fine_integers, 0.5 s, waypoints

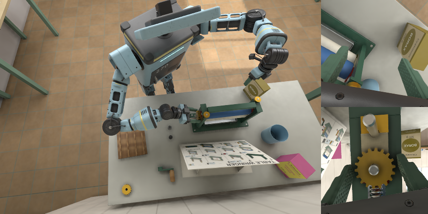R 448 -51 1037, 53 74 -41, -85 50 -18, 69. L 498 299 1165, 0 1 -100, 15 99 1, 80. Base. Camera 577 -403 1962, -31 21 -93, 60 80 -2
44807,-5086,103698,-11004,17032,4865,6866,49838,29851,116478,2427,31307,139,7974,0,0,0

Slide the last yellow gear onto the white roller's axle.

43480,-8839,103547,-11455,17384,4310,6866,49840,29851,116466,2413,31313,133,7974,1,-9,-2
